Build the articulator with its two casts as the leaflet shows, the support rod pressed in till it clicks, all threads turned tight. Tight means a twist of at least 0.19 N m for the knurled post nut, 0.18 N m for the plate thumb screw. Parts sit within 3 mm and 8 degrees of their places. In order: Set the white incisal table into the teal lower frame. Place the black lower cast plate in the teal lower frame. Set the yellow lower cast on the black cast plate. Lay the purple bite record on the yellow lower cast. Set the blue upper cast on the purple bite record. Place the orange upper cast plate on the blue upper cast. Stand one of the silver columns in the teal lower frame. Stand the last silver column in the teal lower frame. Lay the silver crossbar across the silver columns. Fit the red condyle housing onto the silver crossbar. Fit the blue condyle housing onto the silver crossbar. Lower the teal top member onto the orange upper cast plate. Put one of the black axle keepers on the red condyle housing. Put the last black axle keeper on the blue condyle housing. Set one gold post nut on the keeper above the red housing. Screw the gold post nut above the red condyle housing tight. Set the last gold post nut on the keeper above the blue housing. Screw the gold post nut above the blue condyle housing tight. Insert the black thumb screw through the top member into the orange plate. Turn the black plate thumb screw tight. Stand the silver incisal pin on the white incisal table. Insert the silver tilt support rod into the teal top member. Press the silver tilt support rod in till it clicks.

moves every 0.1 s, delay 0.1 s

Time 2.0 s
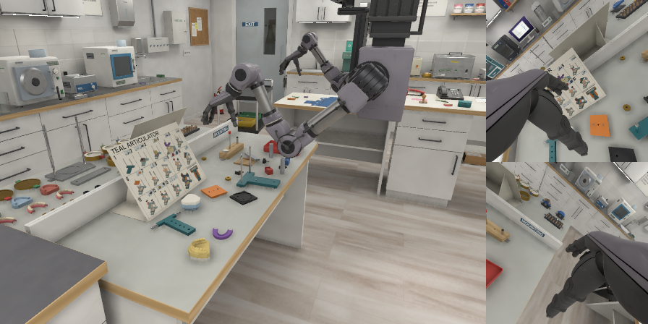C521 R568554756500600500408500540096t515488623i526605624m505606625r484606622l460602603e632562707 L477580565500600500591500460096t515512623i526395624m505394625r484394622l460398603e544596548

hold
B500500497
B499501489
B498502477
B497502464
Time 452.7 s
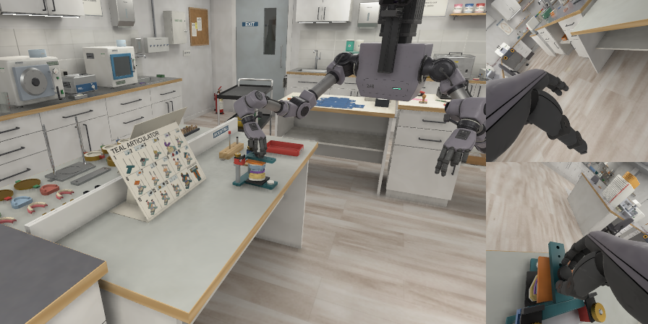C521 R515621589501600499560498420031t515524624i523570626m505570625r489540566l473538559e564576648 L676605512500600500575501566096t515510624i526397625m505396625r489460566l473463559e750599571

R501499500500484500500
R501499500500494500500
hold
hold
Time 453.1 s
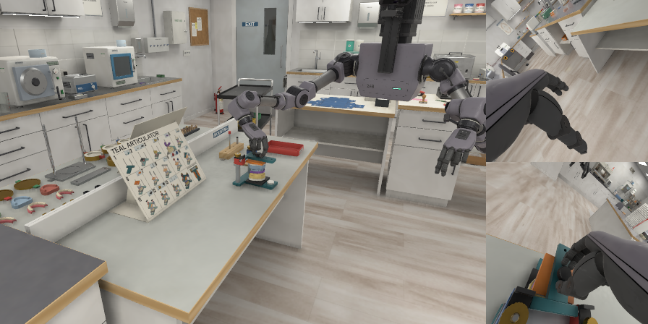C521 R515621590501600499575498434031t515524624i523570626m505570625r489540566l473538559e562568643 L676605512500600500575500566096t515510624i526397625m505396625r489460566l473463559e750599571

Rt500502500i500497499m500498500
R500500500500501500500t500505500i499494499m500495500
Rt500509500i499495500m500492500
R500500500500501500500t500506500m500496500
R500500500t500498500i500496500m500501500
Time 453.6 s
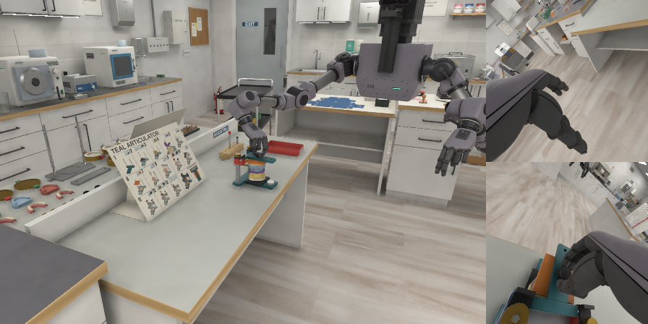C521 R515620590501600499575498434023t515527625i522565625m505565626r489540566l473538559e562569644 L676605512500600500575500566096t515510624i526397625m505396625r489460566l473463559e750599571

R500501500500503500500t501507498i500497499m500497499
R500501500500515500500t502520494i499492497m500490496r500500498l500500498
R500501500500527500500t502526492i499490497m500488496r500500497
R501501500500537500500t502522493i499491497m500490496l500500497
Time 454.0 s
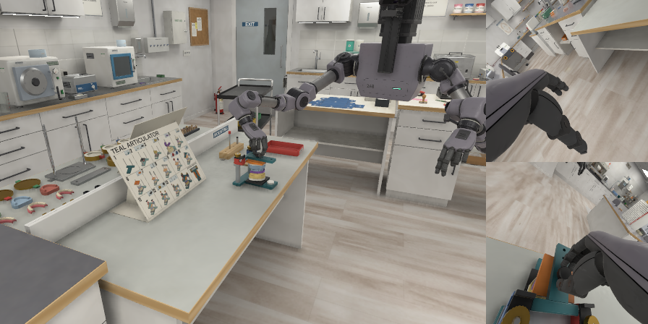C521 R515621590501600499565498424021t514528624i522564625m505564625r489540565l473538558e564579650 L676605512500600500575500566096t515510624i526397625m505396625r489460566l473463559e750599571

R501500499500544500500t505525492i499490497m500488496r500500497
R500500499499545500500t508528490i499488496m500486494r500500497l500500498
R500500499499542500500t510531488i499487496m500484493l500500498
R499500499499530500500t512533486i499487495m500483492r500500497l500500498
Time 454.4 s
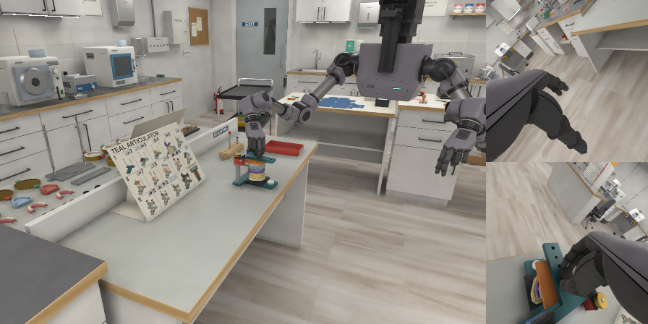C521 R515621589500600498504498400019t508529624i522562624m505565625r489540561l473538555e573595661 L676605512500600500575500566096t515510624i526397625m505396625r489460566l473463559e750599571

R499499500500514500500t513533486l500501498
Rt515533486r500501497l500501498
Rm500482492l500501498
Rt514530488i499488496m500484493r500501498
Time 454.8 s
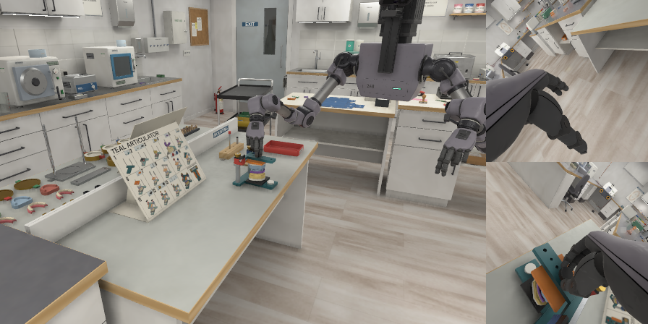C521 R515621589500600498492498400019t508530624i522562624m505565625r488541558l473539553e575597662 L676605512500600500575500566096t515510624i526397625m505396625r489460566l473463559e750599571

Rt507514496i500495498m500492497r500499500
Rt499500500i500499500m500499500r500499501l500500501
Rt499499500i500501500m500501500
Rr500500501
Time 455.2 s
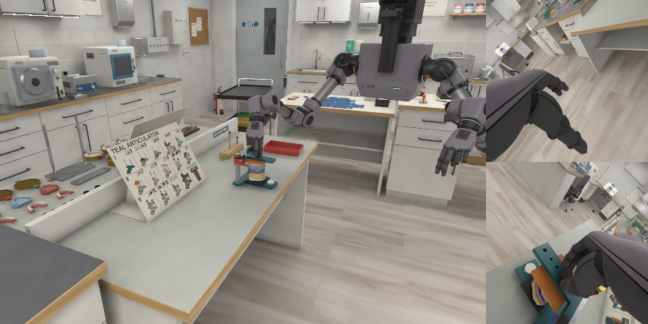C521 R515621589500600498492498400021t507528624i522563625m505566626r488540558l472539553e575597662 L676605512500600500575500566096t515510624i526397625m505396625r489460566l473463559e750599571

R499500500t501500500i500501500m500501500
Rt501499500i500501500m500502500
Rt502495500i500505500m500505500r500500501l500499501
Rt505494500i501507500m500504500r500500504l500499503
Rt506497500m500501499r500499506l500499504
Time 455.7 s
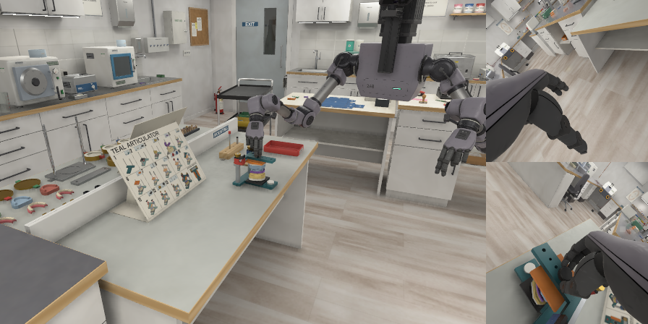C521 R515620589500600498492498400031t509524624i522568625m505571626r489540560l473538554e575597661 L676605512500600500575500566096t515510624i526397625m505396625r489460566l473463559e750599571

Ri500502500l500499504
R500492500m500499500r500500504l500499503
R500481500t502501500l500500502
R500474500
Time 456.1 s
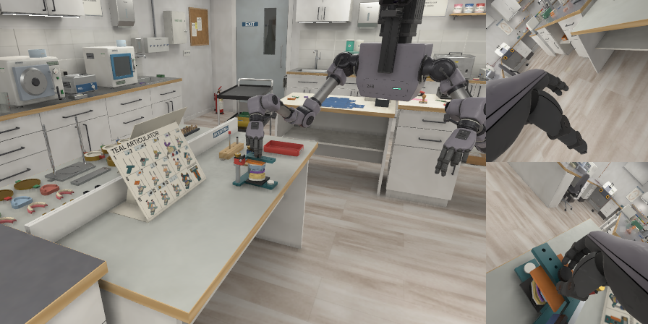C521 R515617589500600498491498400032t514523624i523570625m505570625r489540566l473537559e574596661 L676605512500600500575500566096t515510624i526397625m505396625r489460566l473463559e750599571

R500475500l500500501
R500482500500500500500
R500491500
hold
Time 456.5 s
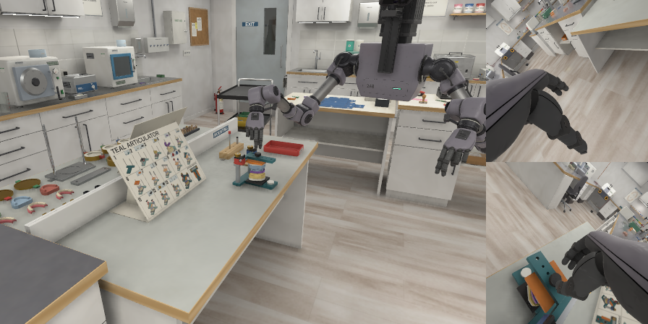C521 R515609589500600498491498400032t515523624i523570625m505570626r489540566l473537559e572594660 L676605512500600500575500566096t515510624i526397625m505396625r489460566l473463559e750599571

hold
hold
B494502500
B482507499
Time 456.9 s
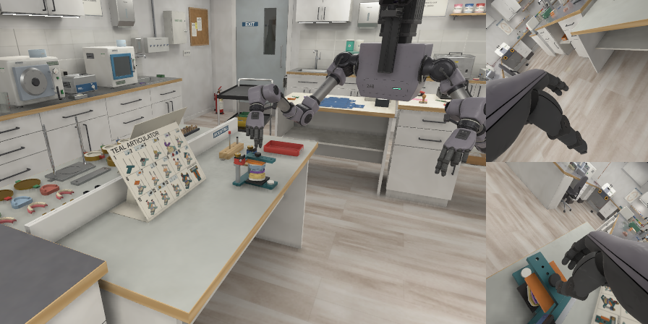C521 R515609589500600498491498400032t515523624i523570625m505570626r489540566l473537560e573594660 L676605512499600500575501566096t515510624i526397625m505396625r489460566l473463559e750599571

B467513498
B456518498
B454519498
B461516499
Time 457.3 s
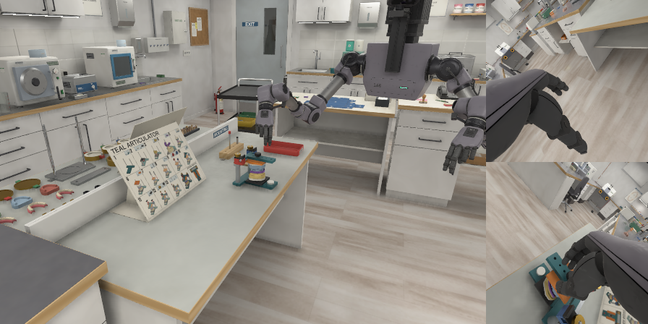C521 R532610600500600498491498400032t515523624i523570625m505570626r489540566l473537560e588594669 L693605522500600500575500566096t515510624i526397625m505396625r489460566l473463559e765599579

B473510499
hold
hold
hold
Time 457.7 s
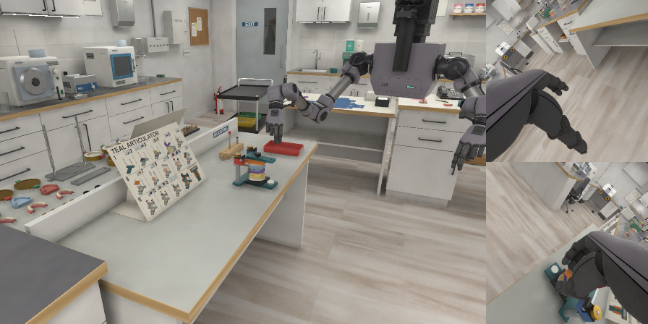C521 R536609603500600498491498400032t515523624i523570625m505570626r489540566l473537560e594594674 L697605525499600500575501566096t515510624i526397625m505396625r489460566l473463559e771599583

hold
hold
hold
R495495507500504500500t500499501m500501500
